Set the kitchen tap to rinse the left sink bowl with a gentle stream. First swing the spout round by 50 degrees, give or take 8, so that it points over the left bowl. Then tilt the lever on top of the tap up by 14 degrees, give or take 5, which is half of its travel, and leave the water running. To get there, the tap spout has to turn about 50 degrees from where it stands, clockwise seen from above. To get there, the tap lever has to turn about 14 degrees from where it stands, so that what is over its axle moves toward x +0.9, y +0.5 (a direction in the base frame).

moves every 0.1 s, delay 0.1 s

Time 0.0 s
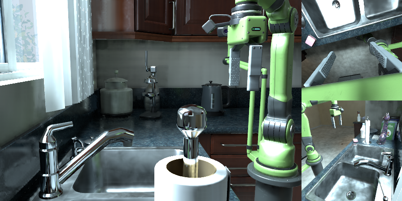C509 R553515398500600500497500600104

hold
R495501504500499501500
R488502510500498502500
R478504519499497503500
R470506526499495504500
R463507531498494505500
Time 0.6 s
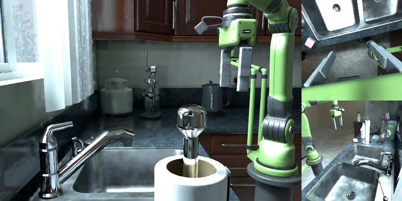C509 R547516403498600499494501600104

R459509534499493506500
R456510536499493506500
R456511536499492506500
R456511536498492507500
R456512535498492507500
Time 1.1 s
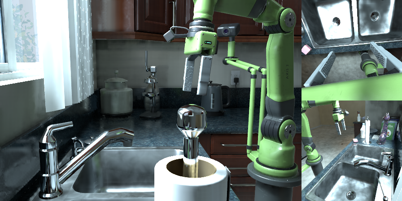C509 R526521420489599495481503598104

R456513534499492507500
R456515533499492507500
R456517532499492508500
R456519531498492508495
R456522529498491508500
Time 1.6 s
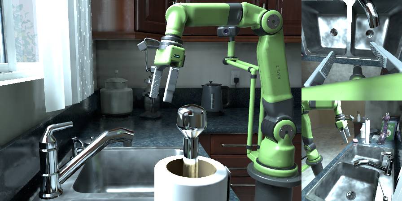C509 R504529437478597489467503594104

R456525526498491507486
R457529523499492507500
R459533519499492507487
R461537514499492507500
R463541509498493507497
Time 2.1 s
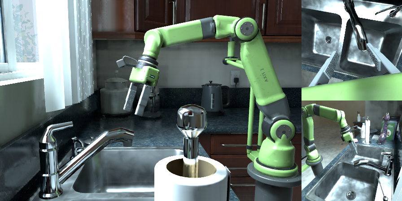C509 R484543449469594482453501589081

R468542504499495505500
R474541500
R480535497500499501500
R486528495
R491519496
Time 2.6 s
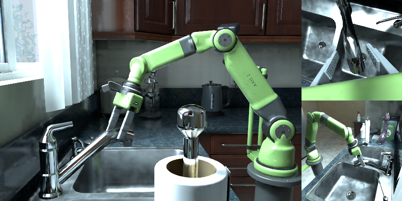C509 R470562451466592479448500585080

R495513496
R498507498
hold
hold
R500500500500500500460
R500500500500500500460
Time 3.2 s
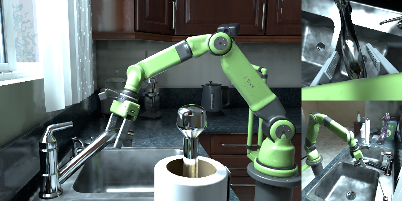C509 R468567450465591479448500586080

R500500500500500500460
R500500499500500500465
hold
hold
hold
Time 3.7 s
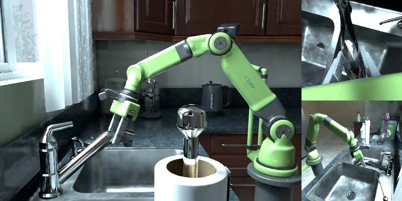C509 R468567449465591479448500586044

R501500497500502500500
R504499492500505500493
R507499485499510500504
R510499479499513500500
R510499474499516500500
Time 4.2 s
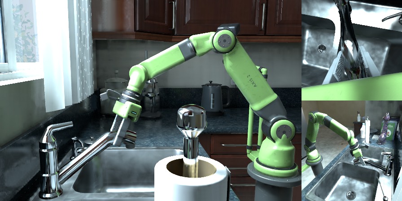C509 R470567446463591483457500590044

R510499471499518500500
R508500469499518500500
R507500468499519500500
R505500468499519500500
R503500467499519500500
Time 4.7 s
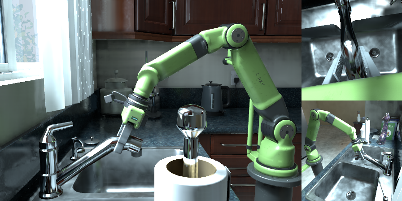C509 R474567431459591496488499599044

R500500467499519500500
R498500467499519500500
R497500470499518500500
R496500473498516500500
R496500480498512500500
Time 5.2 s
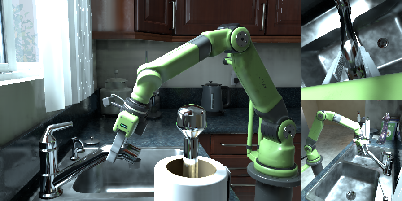C509 R474567416460591510521499598044

R497500485499508500500
R498500491499505500500
hold
hold
hold
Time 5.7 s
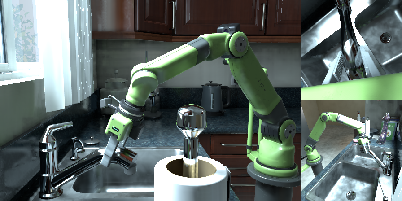C509 R472567410461591514532499595044

R501500500499499500516
hold
hold
hold
hold
hold
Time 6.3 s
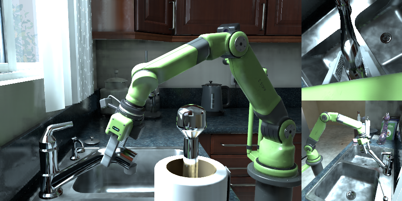C509 R473567411461591513532500595046

hold
hold
R499497500500500500510
R499485500500499501500
R498472501500497502500
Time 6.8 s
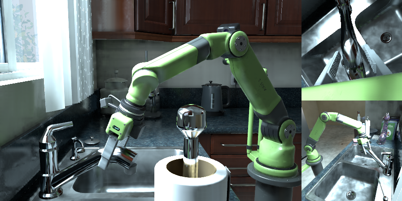C509 R473566410461591513531500595070

R494464504500492506500
R489464508499487509500
R487471511499485510500
R485477512499484511500
R484482514499484511500
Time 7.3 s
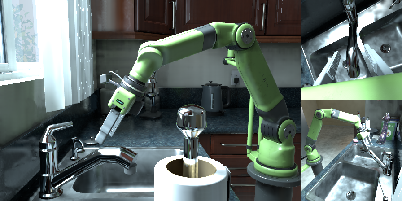C509 R468550414449586504513504599070

R483485516499484511500
R482488519499484511500
R480490520498483512500
R480492520498484512500
R480494519499484511497
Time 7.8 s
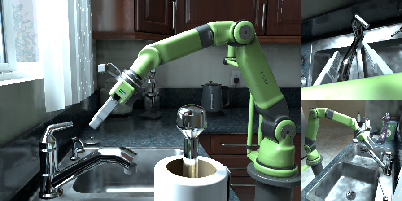C509 R459543422435574484484506598070

R480497517500484511500
R479498515499484511487
R477501513499484511500
R475503510499485511490
R471510505499489509500
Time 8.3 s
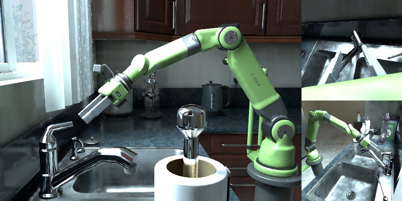C509 R449543430429561465457503590053

R468515500500494506500
R471517495500497503500
R479514492
R487509492
R492506495
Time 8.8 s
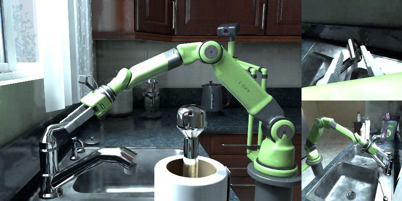C509 R436549429428556458450500586049

hold
hold
hold
R499500500500499500486
R499500501500498500464
hold
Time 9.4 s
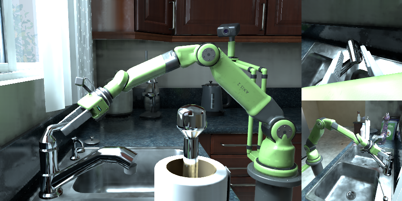C509 R434550429428556458449500586048

hold
hold
hold
hold
R501499499500500500492
R500499498501500498500
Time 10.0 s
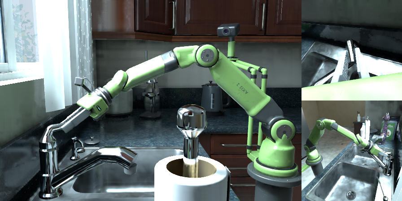C509 R434550429429556457448500585020

R499498498503500495500
R498497497504500493500
R498497497505500492500
R497497496505500492500
R497497496505500492500
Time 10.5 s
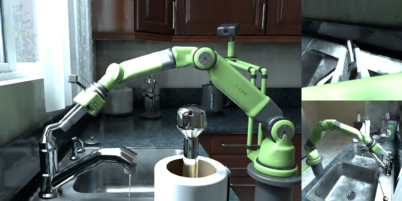C509 R433550429436566461448500585020

R497497496504500493500
R497497496503500495500
R497498497502501496500
R498498497502501498500
hold
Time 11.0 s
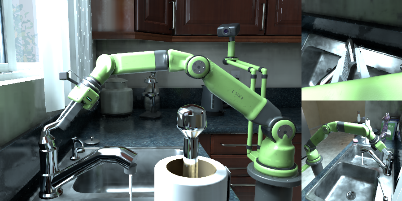C509 R432549428444575466448500585020

hold
hold
hold
hold
hold
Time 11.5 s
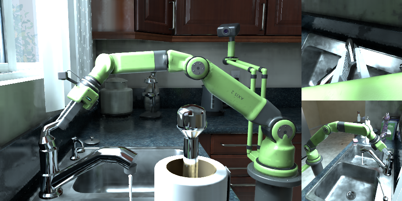C509 R432549428444575466448500585020

hold
R500500500500500500500
hold
hold
hold
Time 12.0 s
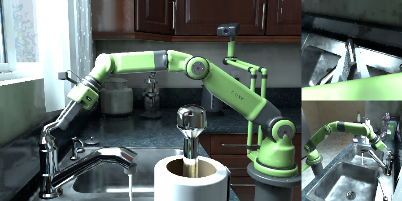C509 R432549428444576466448500585020

R500500500500500500516
hold
hold
hold
hold
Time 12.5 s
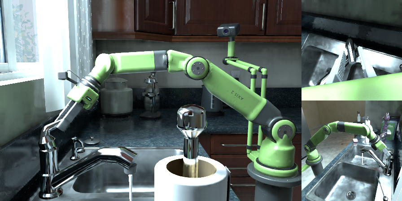C509 R432549428444575466448500585036

hold
R500499500500500500540
R503494501500501500540
R507488503500501500540
R514480507500500500540
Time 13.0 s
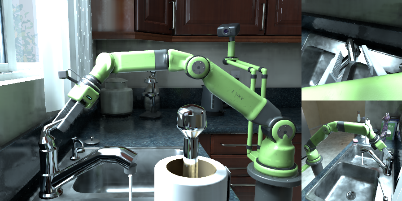C509 R433548428444575466448500586063

R519474511500500500533
R522469514
R523468515
R522471514
R520474512
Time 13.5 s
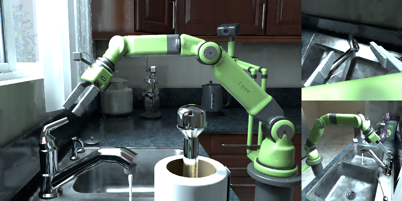C509 R443534434443575466449500586103

R516480509
R511486506
R506493504
R502497501
hold
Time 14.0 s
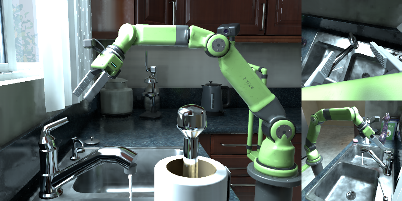C509 R449526438444575466449500586103

hold
hold
hold
hold
hold
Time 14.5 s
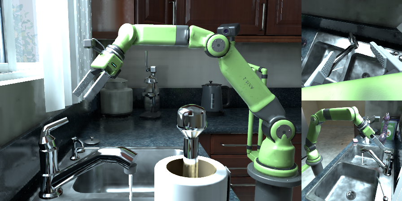C509 R449526438444575466448500586103

hold
hold
hold
hold
hold
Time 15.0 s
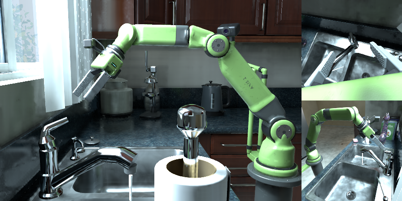C509 R449526438444575466448500586103

hold
hold
hold
hold
hold
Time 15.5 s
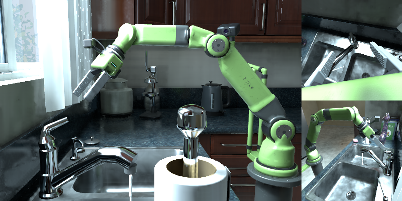C509 R449526438444575466448500586103

done
